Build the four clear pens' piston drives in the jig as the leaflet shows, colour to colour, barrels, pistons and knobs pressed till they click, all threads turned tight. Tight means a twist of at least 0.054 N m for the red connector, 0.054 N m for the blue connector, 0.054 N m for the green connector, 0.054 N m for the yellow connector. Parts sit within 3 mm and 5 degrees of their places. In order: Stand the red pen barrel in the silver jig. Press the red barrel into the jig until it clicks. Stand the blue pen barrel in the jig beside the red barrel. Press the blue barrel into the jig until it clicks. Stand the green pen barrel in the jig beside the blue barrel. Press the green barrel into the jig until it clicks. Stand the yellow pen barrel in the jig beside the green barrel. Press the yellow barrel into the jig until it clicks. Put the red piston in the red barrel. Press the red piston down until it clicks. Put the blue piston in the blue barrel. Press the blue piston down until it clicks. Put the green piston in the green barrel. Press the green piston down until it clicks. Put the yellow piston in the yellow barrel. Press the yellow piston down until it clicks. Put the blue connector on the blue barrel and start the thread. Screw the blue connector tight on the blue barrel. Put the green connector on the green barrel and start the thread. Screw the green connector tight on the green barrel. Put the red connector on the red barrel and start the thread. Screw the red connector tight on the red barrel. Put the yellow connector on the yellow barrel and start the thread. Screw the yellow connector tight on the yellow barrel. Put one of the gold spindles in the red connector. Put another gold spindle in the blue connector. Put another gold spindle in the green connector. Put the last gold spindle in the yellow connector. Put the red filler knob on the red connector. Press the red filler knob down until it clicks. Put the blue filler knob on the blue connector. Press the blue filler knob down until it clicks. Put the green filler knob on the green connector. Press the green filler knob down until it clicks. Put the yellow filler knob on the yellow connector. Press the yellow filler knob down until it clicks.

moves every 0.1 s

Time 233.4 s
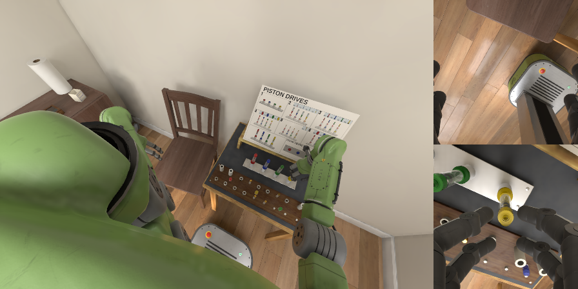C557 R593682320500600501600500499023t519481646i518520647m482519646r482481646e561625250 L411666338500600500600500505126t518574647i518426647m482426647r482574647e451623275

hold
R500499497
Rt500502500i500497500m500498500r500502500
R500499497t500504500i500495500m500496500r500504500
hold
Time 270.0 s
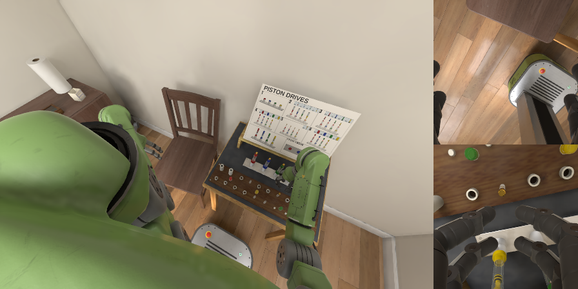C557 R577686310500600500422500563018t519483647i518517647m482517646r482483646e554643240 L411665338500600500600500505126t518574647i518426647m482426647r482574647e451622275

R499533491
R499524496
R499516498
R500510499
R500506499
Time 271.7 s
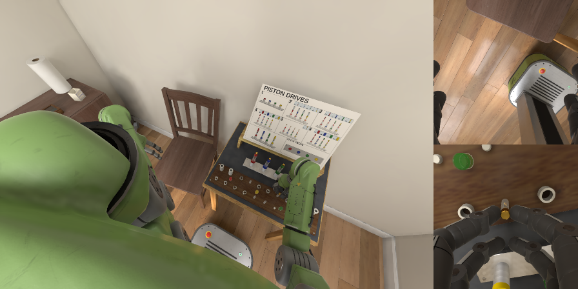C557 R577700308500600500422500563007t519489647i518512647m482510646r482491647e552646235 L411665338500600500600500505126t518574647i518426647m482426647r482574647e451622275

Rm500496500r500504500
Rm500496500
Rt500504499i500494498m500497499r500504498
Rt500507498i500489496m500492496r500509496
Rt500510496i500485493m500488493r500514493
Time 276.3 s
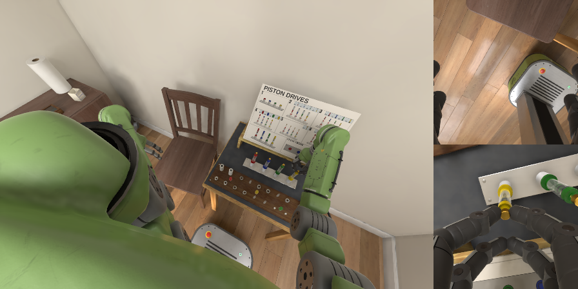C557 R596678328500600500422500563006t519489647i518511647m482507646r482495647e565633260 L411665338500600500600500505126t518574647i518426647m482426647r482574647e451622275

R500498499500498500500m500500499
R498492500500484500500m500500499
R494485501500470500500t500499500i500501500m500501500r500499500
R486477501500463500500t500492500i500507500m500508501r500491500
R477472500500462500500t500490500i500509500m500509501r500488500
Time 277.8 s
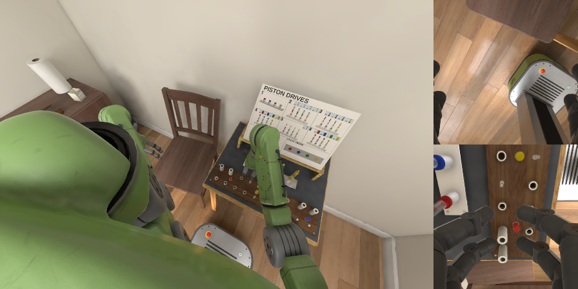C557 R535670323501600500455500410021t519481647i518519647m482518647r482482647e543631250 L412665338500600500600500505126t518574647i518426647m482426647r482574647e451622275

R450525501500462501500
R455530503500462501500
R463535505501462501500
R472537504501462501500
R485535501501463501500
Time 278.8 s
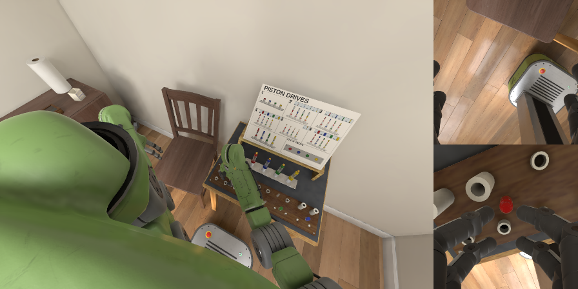C557 R512699323500600500569500428021t519481647i518519647m482518647r482482647e536637250 L412665338500600500600500505126t518574647i518426647m482426647r482574647e451622275

R500502499
hold
hold
R502506499
R502512499
R501510499
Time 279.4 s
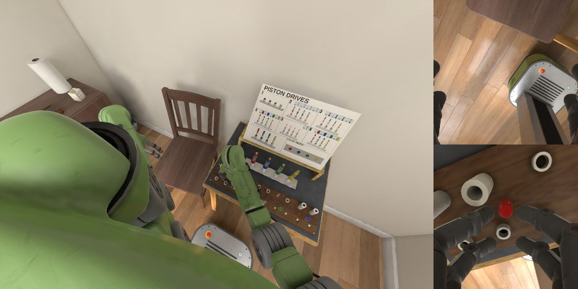C557 R512703323500600500569500427021t519481647i518519647m482518647r482482647e536638250 L412665338500600500600500505126t518574647i518426647m482426647r482574647e451622275

R501505500t500503500i500496500m500497500r500503500
R501503499t500505500i500494500m500495500r500505500
R500502498t500505500m500495500r500505500
R500501498t500505500i500494500m500495500r500505500
Rt500501500i500499500m500495500r500505500
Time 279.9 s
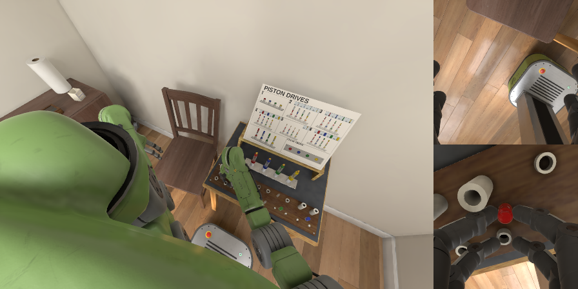C557 R512704324500600500569501427012t519486647i518514647m482514647r482486647e536638250 L412665338500600500600500505126t518574647i518426647m482426647r482574647e451622275

Ri500499499m500495500r500505500
Rm500495500r500501500
Rm500495500
Rm500495500
Rt500505498i500494498m500496498r500507497
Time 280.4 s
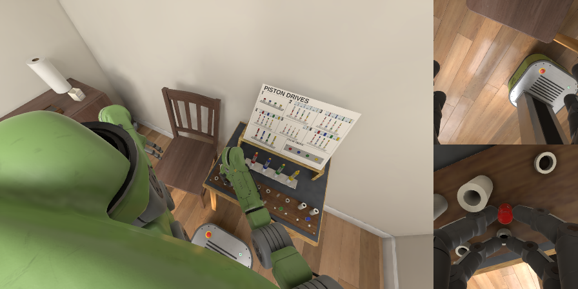C557 R512705323500600500569501427012t519486647i518514647m482507647r482488647e536638250 L412665338500600500600500505126t518574647i518426647m482426647r482574647e451622275

Rt500508497i500489496m500492495r500513495
Rt500511496i500485494m500488493r500517493
hold
Rt500509496
Rm500495497
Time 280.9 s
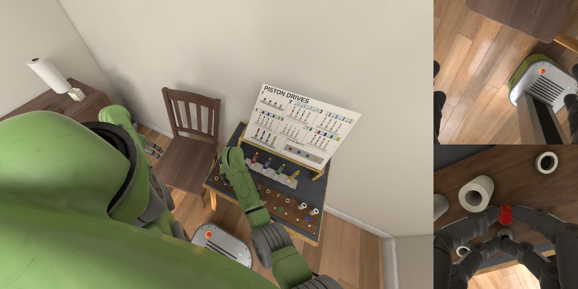C557 R512705323499600500569501427009t519488646i518513647m482501643r482489647e536638249 L412665338500600500600500505126t518574647i518426647m482426647r482574647e452622274

R501498498500502499500
R500492499500511499500
R499483501500522500500
R499470503500528500500
R500459503500528500500
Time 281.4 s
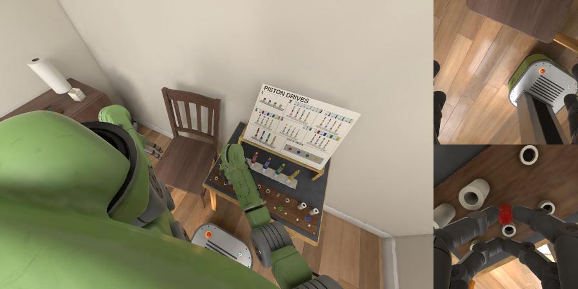C557 R512698324500600500546500411009t519488646i518513647m482502643r482491646e535637251 L412665338500600500600500505126t518574647i518426647m482426647r482574647e451622275

R505455500500528500500
R513455497499528500500
R525457493499529500500
R535459491500529500500
R542464494500528500500
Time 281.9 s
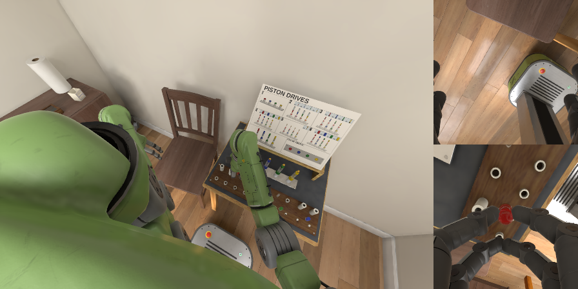C557 R519677323500600501501501400009t519488646i518513647m482502643r482491646e539633249 L412665338500600500600500505126t518574647i518426647m482426647r482574647e452622275

R545467501499528500500
R542473512499528500500
R536478524499529499500
R528483539499529499500t500507497i500488495m500495498r500510495
R521489548500528499500t500504498i500492497m500499500r500506497
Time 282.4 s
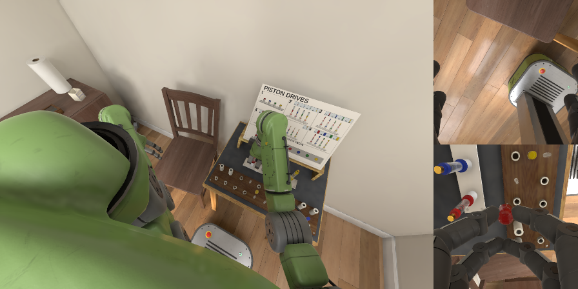C557 R541662333500600500445500416009t519488646i518513646m482502643r482491646e544625260 L412665338500600500600500505126t518574647i518426647m482426647r482574647e451622275

R514495550501528499500t500505498i500491497m500498500r500508497
R508500545501528500500t500507498i500489496m500496499r500509496
R504505534501528500500t500508497i500488495m500494498r500510495
R503510521501527500500t500509497i500487495m500492497r500511495
R503513509502524500500t500510496m500492496r500512494
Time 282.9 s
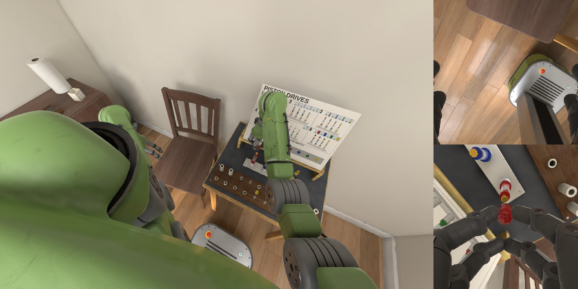C557 R545663353500600499411499454009t519487647i518513646m482504644r482492646e546619279 L412665338500600500600500505126t518574647i518426647m482426647r482574647e451622274

R503514502502519500500
R502511499501510500500t500508496i500488495m500494497r500509495
R501506499t500505498i500492497m500498499r500505497
R500502499t500504499i500494498m500499500r500504499
hold
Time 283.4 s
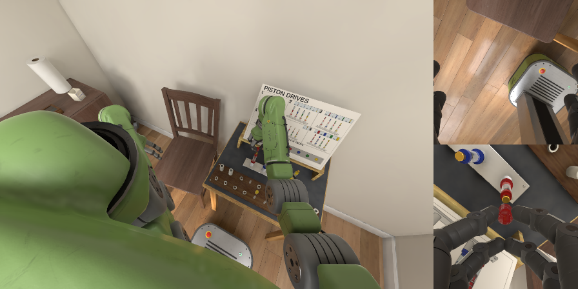C557 R546668355500600500404500471010t519487647i518513647m482504644r482492646e546621279 L411665338500600500600500505126t518574647i518426647m482426647r482574647e451622274

hold
Rt500505498r500504498
hold
hold
hold
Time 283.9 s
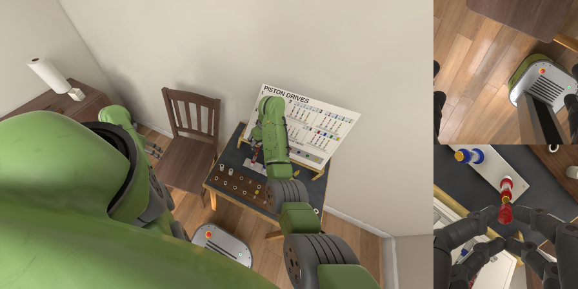C557 R546668354500600500404500470010t519487647i518513647m482505645r482492646e546621279 L412665338500600500600500505126t518574647i518426647m482426647r482574647e451622274

R501505496
R501509493
R501511494
R500509497
R500509498
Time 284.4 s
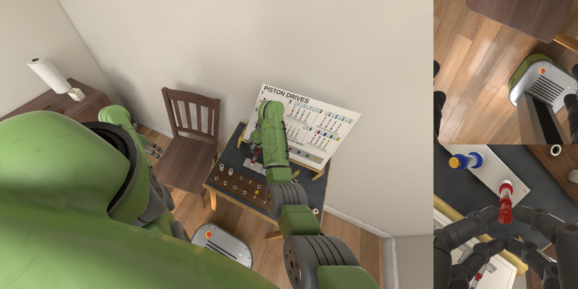C557 R546673353500600500404500470010t519487647i518513647m482505645r482492646e546623277 L412665338500600500600500505126t518574647i518426647m482426647r482574647e451622275

R500508498
R500507498
R500504498t500503498i500495498m500498499
R500500498t500501500i500498500m500499500r500501500
R500498498t500499500i500501500m500501500r500499500
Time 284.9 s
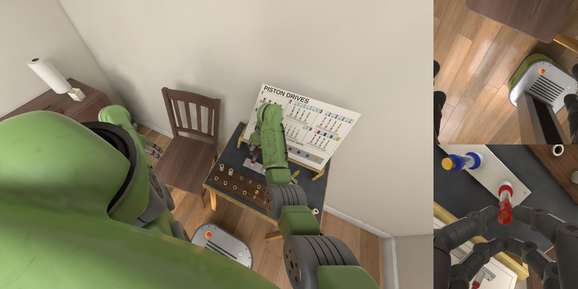C557 R546676353500600500404500470011t519486647i518513647m482505645r482492646e546624276 L412665338500600500600500505126t518574647i518426647m482426647r482574647e451622275

Rt500499500i500502500m500501500r500498500
Rt500498500i500502500m500502500r500498500
Rt500498500i500503500m500503500r500497500
Rt500495500i500505500m500508500r500493500
Rt500497500i500503500m500510501r500493500
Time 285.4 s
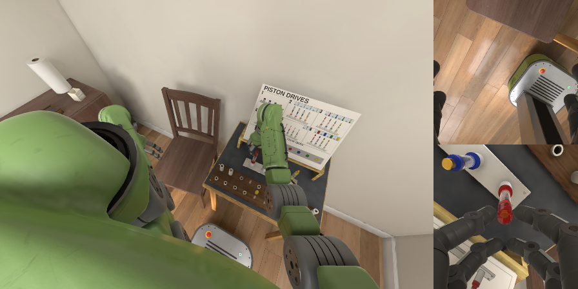C557 R546675353500600500405500470016t519484647i518516647m482508645r482489646e546624276 L412665338500600500600500505126t518574647i518426647m482426647r482574647e451622274

Rr500494500
Rm500506501
Rt500501500
R501499498
hold
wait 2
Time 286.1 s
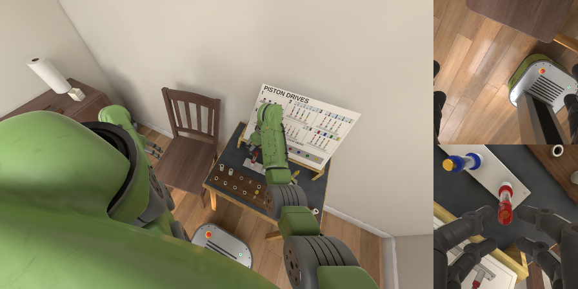C557 R546675352500600500405500470020t519482647i518519647m482518646r482482646e546624276 L412665338500600500600500505126t518574647i518426647m482426647r482574647e451622274

R500496500
R500493502t500504500i500496500m500498501r500502501
R500490501t500506500i500494500m500496501r500504501
R500490499r500504500
R500493498t500506500i500494500m500494500r500506500
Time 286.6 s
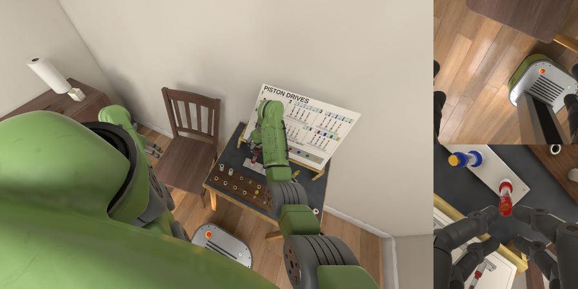C557 R546672353500600500405500470010t519488647i518513647m482515647r482486647e546623277 L412665338500600500600500505126t518574647i518426647m482426647r482574647e451622274

Rt500506500i500494500m500494500r500506500
Rt500506500i500494500m500494500r500506500
R501500499t500506500i500494500m500494500r500506500
R501503499i500495499m500494499r500506499
R501507498t500511495i500484493m500484493r500516493
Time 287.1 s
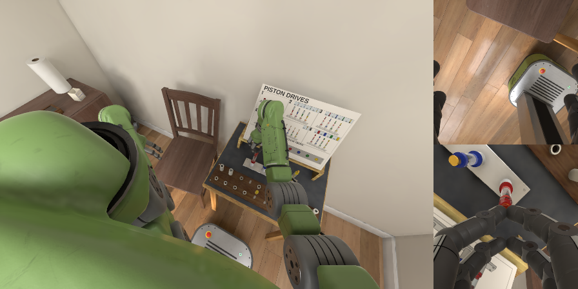C557 R546672353500600500404500470000t519494648i518508648m482507647r482493647e546623277 L412665338500600500600500505126t518574647i518426647m482426647r482574647e451622274

R501509497t500517491i500475486m500477487r500523487
R501512496t500512494i500482491m500484492r500515492
R501516496t500507496i500488495m500492496r500508496
R502519495t500507497
R502521495
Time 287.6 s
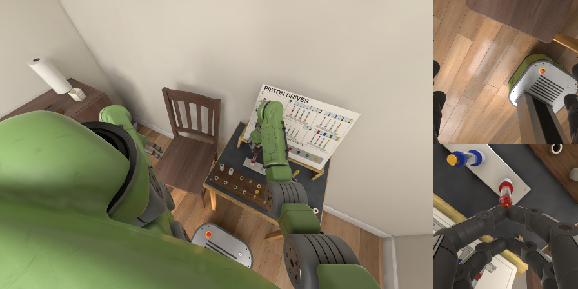C557 R546673355500600501404500470000t519494646i518508647m482506646r482494646e547623279 L412665339500600501600500505126t518574647i518426647m482426647r482574647e452622276

R502521495
hold
hold
R502515496
R502509496
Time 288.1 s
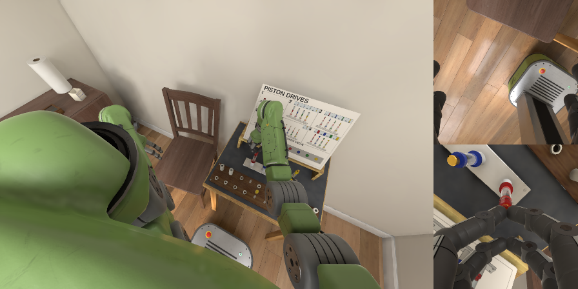C557 R546673355500600500404500470000t519494647i518509647m482506646r482494646e547622279 L412665339500600501600500505126t518574647i518426647m482426647r482574647e452622276

R501503498
R501498498501498500500i500488496r500508497
R501493495501488500500t500502498i500493497m500496498r500503498
R502489490501478500500t500493500i500503499m500505500r500494500
R509489479501473500500t500487500i500510499m500511500r500488500
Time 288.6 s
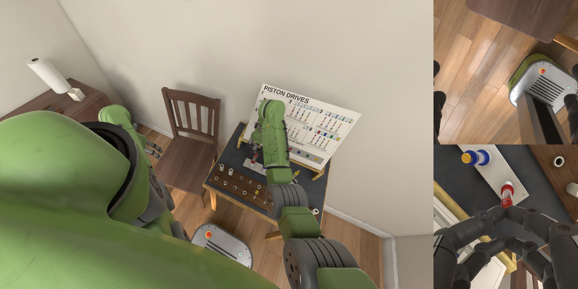C557 R546670351500600500413500450000t519492646i518508646m482508646r482492646e546623276 L412664338500600500600500505126t518574647i518426647m482426647r482574647e451622274

R518492468500472500500i500511500m500512500
R525496459500472500500
R530499453499471500500t500497500
R532502451499471500500
R533504451499472500500i500501500r500499500
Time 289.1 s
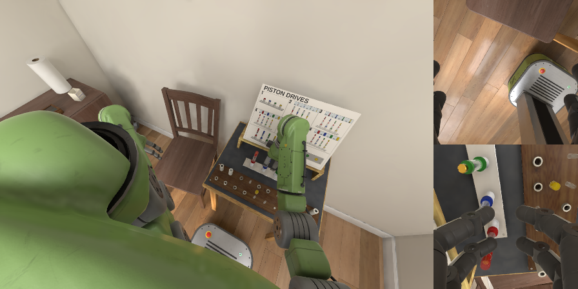C557 R561669329500600501450501414020t519482647i518518647m482519646r482482646e551630258 L411664338500600500600500505126t518574647i518426647m482426647r482574647e451622275

R533507451499472500500
R533509451499472500500
R533511450499471499500
R534512451499471499500
R534515451499472500500e497499463 Le500501500
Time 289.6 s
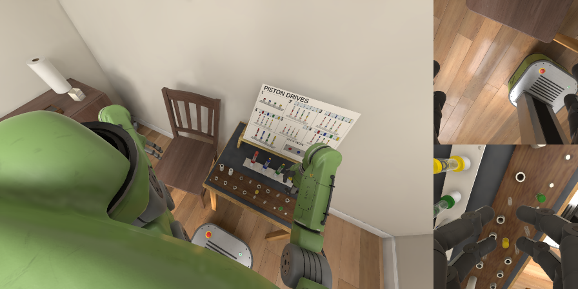C557 R579674304500600501500501400020t519482647i518518647m482519646r482482646e553633236 L411665338500600500600500505126t518574647i518426647m482426647r482574647e451622275

R534517452499472500500
R533521453500472499500
R532524455500472499500
R529528459499472499500
R525531465499472499500
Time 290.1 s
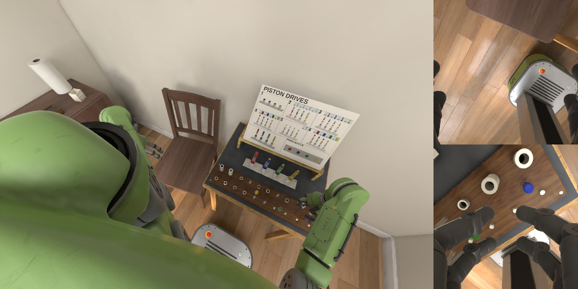C557 R595687281500600500550500413020t519482647i518518647m482519646r482482646e549635221 L412666338500600500600500505126t518574647i518426647m482426647r482574647e451623275

R519531474500471499500
R514528482500472500500
R508522489500477500500
R505515494500482499500
R502510497500490499500
